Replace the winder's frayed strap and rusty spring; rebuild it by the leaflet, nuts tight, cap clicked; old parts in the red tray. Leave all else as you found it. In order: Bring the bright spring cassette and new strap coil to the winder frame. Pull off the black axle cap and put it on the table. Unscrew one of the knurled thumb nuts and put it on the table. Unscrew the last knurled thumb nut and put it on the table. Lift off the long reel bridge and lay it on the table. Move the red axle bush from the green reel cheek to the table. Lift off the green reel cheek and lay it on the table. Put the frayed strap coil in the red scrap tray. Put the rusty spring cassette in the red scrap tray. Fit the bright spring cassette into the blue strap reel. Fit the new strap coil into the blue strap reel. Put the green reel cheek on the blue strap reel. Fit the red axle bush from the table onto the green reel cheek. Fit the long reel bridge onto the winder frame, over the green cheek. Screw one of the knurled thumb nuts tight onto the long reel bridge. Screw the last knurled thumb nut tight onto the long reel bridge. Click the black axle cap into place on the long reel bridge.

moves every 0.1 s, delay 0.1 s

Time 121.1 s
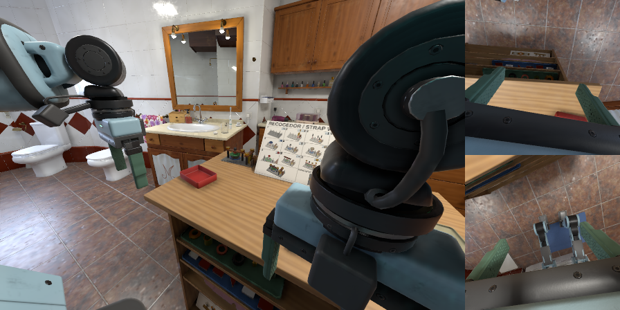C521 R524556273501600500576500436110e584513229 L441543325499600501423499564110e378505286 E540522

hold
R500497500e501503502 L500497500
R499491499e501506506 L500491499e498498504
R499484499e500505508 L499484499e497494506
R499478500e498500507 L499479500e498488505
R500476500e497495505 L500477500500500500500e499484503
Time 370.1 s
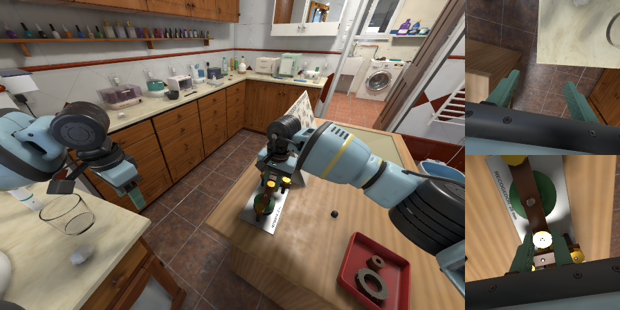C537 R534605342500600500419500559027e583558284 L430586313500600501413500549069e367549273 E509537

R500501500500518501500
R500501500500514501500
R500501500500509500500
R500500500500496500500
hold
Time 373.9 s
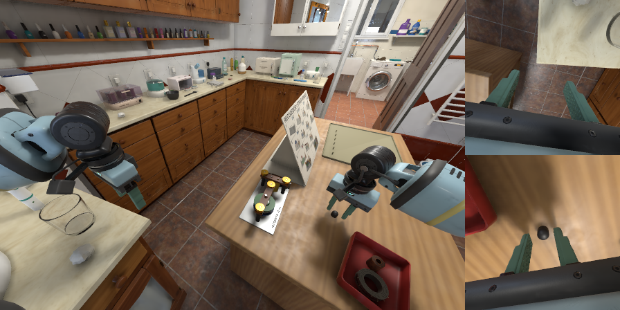C537 R587619323500600500432500573035e622566256 L430586313500600501413500549069e367549273 E509537

hold
hold
R500500500500500500478
hold
hold
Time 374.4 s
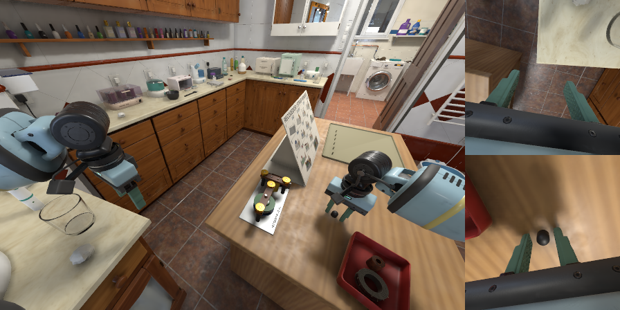C537 R587621323500600500432500573027e622566255 L430586313500600501413500549069e367549273 E509537

hold
hold
hold
R498490501
R494480501500500500490
R482478502
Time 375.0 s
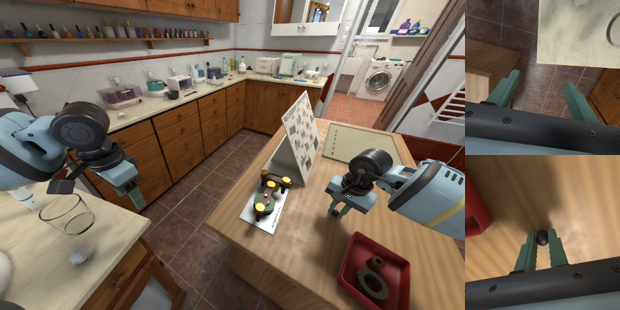C537 R586618324500600500432500573018e622566256 L430586313500600501413500549069e367549273 E509537

R469481503
R458482504e482493521
R453483505e478492524
R451483505
R451483505
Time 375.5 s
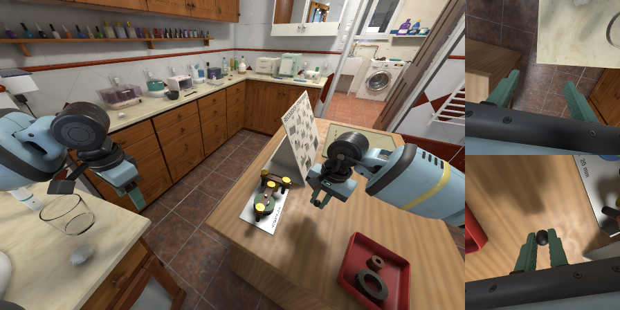C537 R566608326500600500432500573018e614562265 L430587313500600501413500549069e368548273 E509537

R450482506
R451484505
R451483505
R453484505
R460488504e470485516
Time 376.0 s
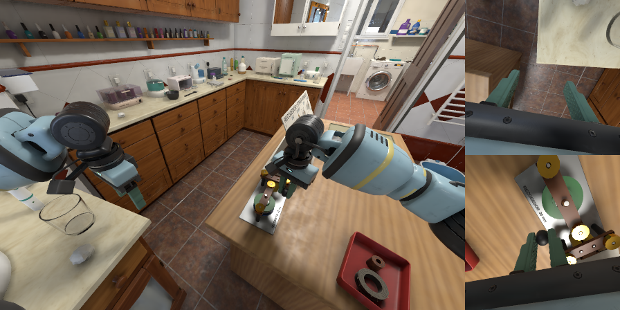C537 R539598329500600500432500573018e597559278 L430586313500600501413500549069e368549273 E509537

R471495503e480485510
R484504502e487495506
R494512501e496504501
R498510500
hold
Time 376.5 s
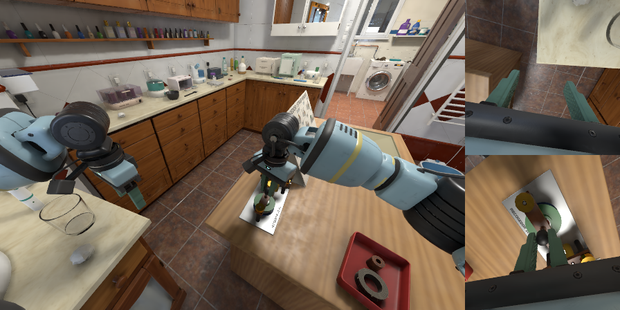C537 R527599330500600500432500573018e586555282 L430586313500600501413500549069e367549273 E509537

R500500500
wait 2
R500502500
R499505500
R499506501500500499500
R500505501
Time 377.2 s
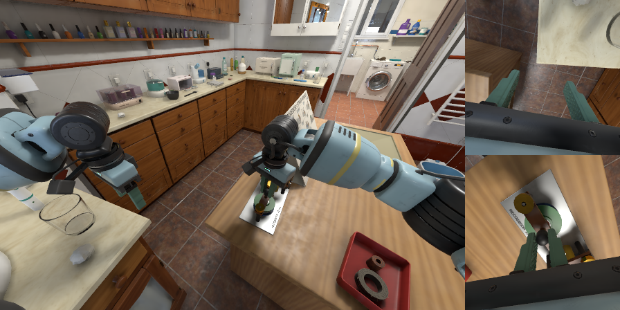C537 R527600330500600500432499573018e586556282 L430586313500600501413500549069e367549273 E509537

R500505500
R500505500
R500505500
R500505500
R500505500
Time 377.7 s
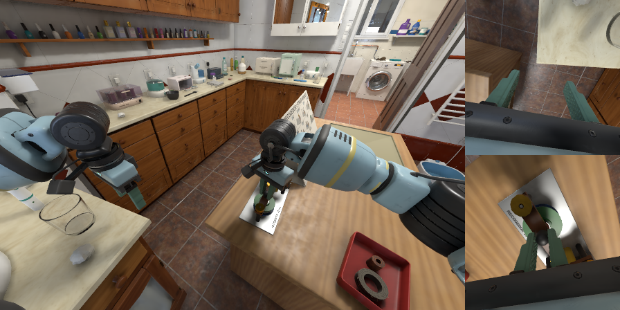C537 R527603330500600500432500573018e586557283 L430586313500600501413500549069e367549273 E509537

R500505500
R501506500
R501508500
R500509500
R500509500
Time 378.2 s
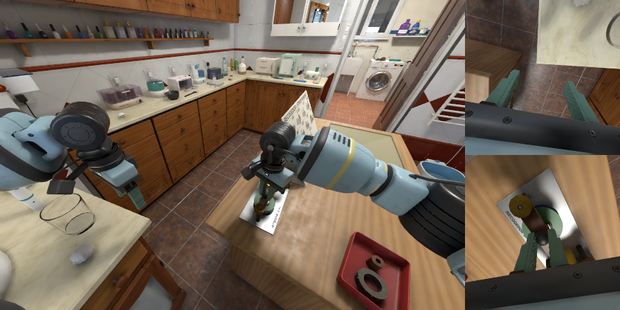C537 R527604331500600501432500573018e586558283 L430586314500600501413500549069e368549273 E509537

hold
R500501501500500500500
hold
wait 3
R500499501
R500498501
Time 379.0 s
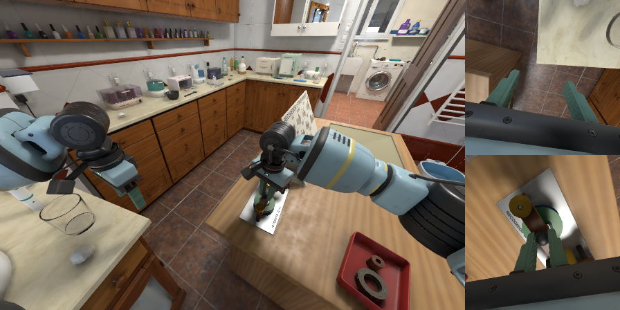C537 R527604331500600500432500573018e586558282 L430586313500600501413500549069e367549273 E509537

hold
hold
R500499501500500500513
R500500501
hold
R500499500
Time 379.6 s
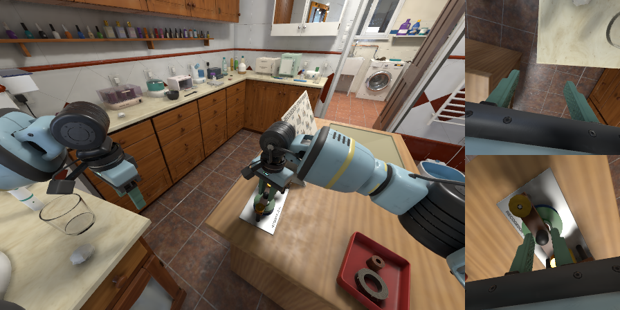C537 R527604331500600500432500573031e586557283 L430586313500600501413500549069e368549273 E509537

R500492500
R500482499
R499471495
R498464490500500500540
R498462484500500500540e507471499
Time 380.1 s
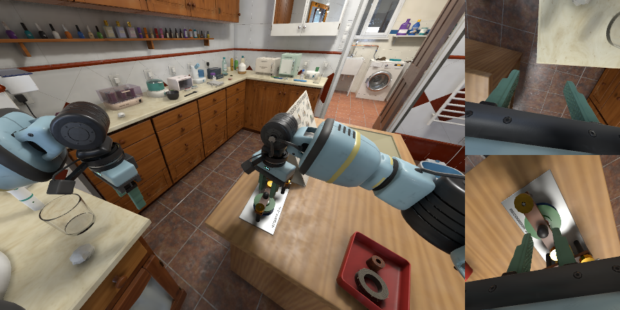C537 R527597330500600500432500573031e586554283 L430586313500600501413500549069e367549273 E509537

R498465480500500500540e509466497
R498473482500500500540e508472496
R498482488500500500528e503482498
R499492494499500500500e501491499
Re500498500
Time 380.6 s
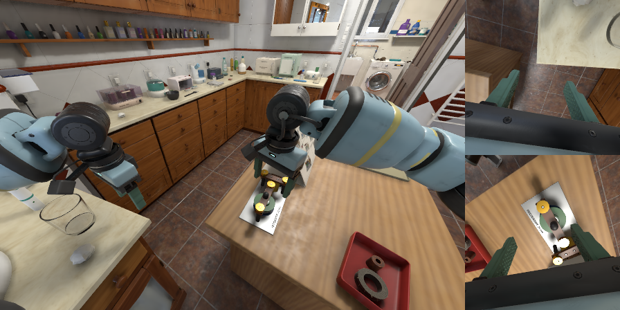C537 R526580321500600501432499573090e590540282 L430587313500600501413500549069e367549273 E509537

R500500500
hold
hold
hold
hold
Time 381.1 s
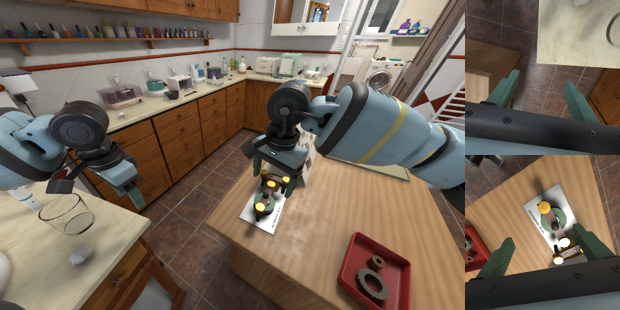C537 R526579321500600501432500573090e590539281 L430586313500600501413500549069e367548273 E509537

hold
hold
hold
hold
hold
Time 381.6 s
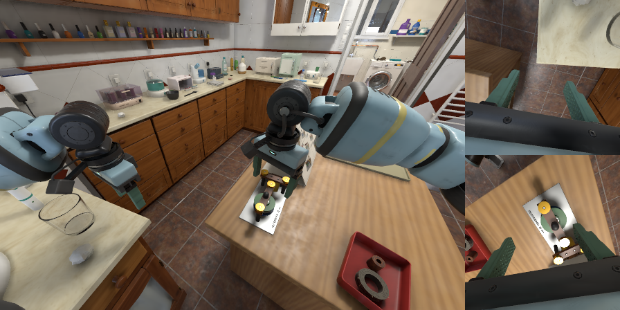C537 R526579321500600501432500573090e590539281 L430586313500600501413500549069e367548273 E509537

hold
hold
hold
hold
hold
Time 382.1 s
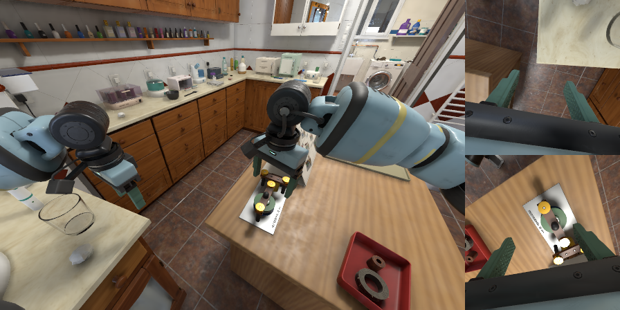C537 R526579321500600501432500573090e590539281 L430586313500600501413500549069e367548273 E509537

done
